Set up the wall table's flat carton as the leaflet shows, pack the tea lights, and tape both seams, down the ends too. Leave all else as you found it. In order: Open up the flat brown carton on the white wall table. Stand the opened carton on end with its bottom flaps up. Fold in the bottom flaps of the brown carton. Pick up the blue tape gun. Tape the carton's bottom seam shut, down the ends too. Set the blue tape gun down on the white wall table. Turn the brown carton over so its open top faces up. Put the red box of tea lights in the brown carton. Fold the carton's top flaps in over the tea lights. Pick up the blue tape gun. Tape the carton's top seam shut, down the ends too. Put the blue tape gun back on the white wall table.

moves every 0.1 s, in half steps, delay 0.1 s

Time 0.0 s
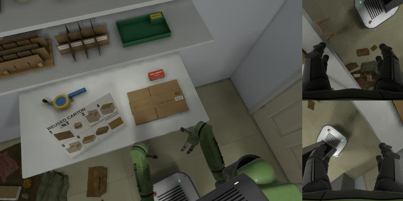C565 R564795322492600505543499590126t518426647i518574647m482574647r482426647e599762255 L494811300507600504480506402126t518574647i518426647m482426647r482574647e504771225

hold
L499500498 B500497500
B499490499
R502498499 B499480497
B498470495
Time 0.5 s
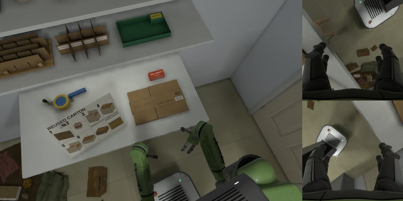C565 R565794322493600505543499590126t518426647i518574647m482574647r482426647e600762255 L495811300507600504479506402126t518574647i518426647m482426647r482574647e505771226

B498460494
B497451493
B496445492
B496440491
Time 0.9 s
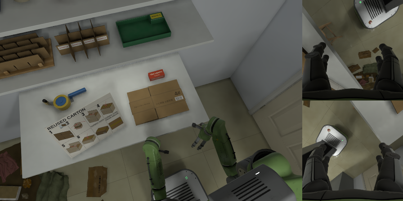C565 R583794329493600505544499590126t518426647i518574647m482574647r482426647e614762260 L513811308507600504478506403126t518574647i518426647m482426647r482574647e519771232

L501498498 B496437491
B496435491
B495435491
B495436490
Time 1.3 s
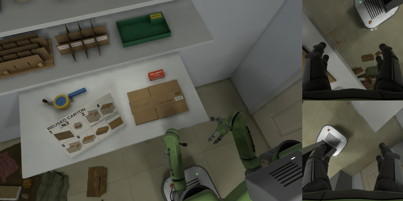C565 R611794337493600505547499588126t518426647i518574647m482574647r482426647e639762268 L540811318507600504475506403126t518574647i518426647m482426647r482574647e543771242

B496439491
B497445492
B497452493
B497459494
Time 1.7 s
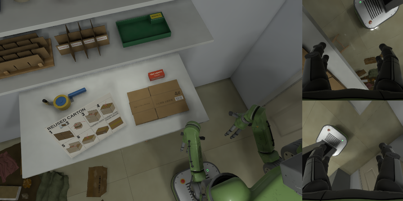C565 R637795344492600505549499587126t518426647i518574647m482574647r482426647e664762274 L566811327507600504473505404126t518574647i518426647m482426647r482574647e567771251

B498468495
B499478497
B499489498
hold
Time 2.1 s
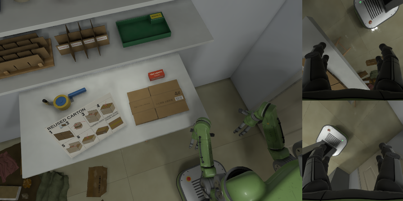C565 R650795348492600505550499587126t518426647i518574647m482574647r482426647e678762278 L578811332507600504472505404126t518574647i518426647m482426647r482574647e581771256

hold
hold
hold
hold
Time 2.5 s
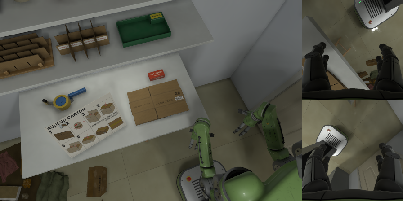C565 R648794347493600505550499587126t518426647i518574647m482574647r482426647e678762278 L577811331507600504472506404126t518574647i518426647m482426647r482574647e581771256

R504500505501496498500 L501500504501502504500
R492502531514470484500e495512526 L484508525504514522500e501500502
R478502560527442465500e496512524 L462516550506526542500e501506531
R468504576530428454500e485514548 L450518564505530555500e501506525
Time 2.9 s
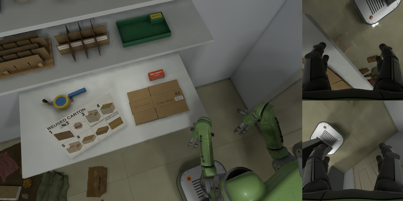C565 R648795352499599511537490592126t518426647i518574647m482574647r482426647e678763280 L575812335498600505465504406126t518574647i518426647m482426647r482574647e581771257

R464504579529426448500 L446514565505530561500
R466506576525426443500 L444510560504530563500
R467504572524426439500 L443504554502528566500
R470502569521430436500 L441498548500528566500
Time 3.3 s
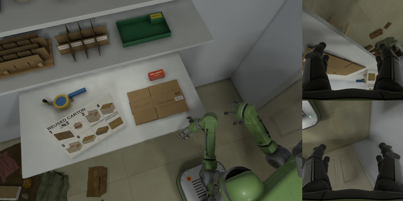C565 R642796368524591535479469593126t518426647i518574647m482574647r482426647e674765289 L562815348459591511448487416126t518574647i518426647m482426647r482574647e582772264

R470500569518432432500 L438492545498528567500
R470496569515432429500 L439486542495528568500
R470494569514434427500e479504514 L441480542493528569500
R470492569513436423500 L446474543491532569500
